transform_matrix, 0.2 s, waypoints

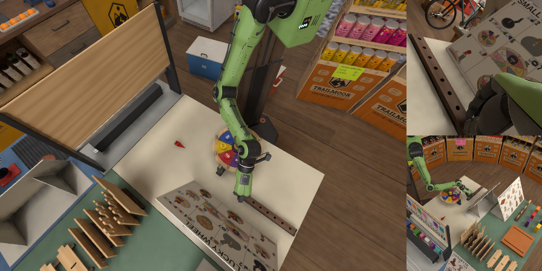R 529 -375 36, 4 -12 -99, 90 -43 9, 6, tips 17 37 124, 23 53 124, 6 63 126, -10 41 58. Base. Camera 630 -526 849, -46 9 -89, 31 95 -6
matrix: 0.439 0.897 0.042 0.529 0.894 -0.432 -0.119 -0.375 -0.088 0.090 -0.992 0.036; gripper: 0.006; thumb: 0.017 0.037 0.124; index: 0.023 0.053 0.124; middle: 0.006 0.063 0.126; ring: -0.010 0.041 0.058
base: 0.000 0.000 0.000

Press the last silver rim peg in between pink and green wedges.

matrix: 0.437 0.899 0.041 0.529 0.895 -0.429 -0.119 -0.375 -0.089 0.089 -0.992 0.037; gripper: 0.016; thumb: 0.015 0.031 0.125; index: 0.023 0.061 0.125; middle: 0.006 0.064 0.126; ring: -0.010 0.040 0.062
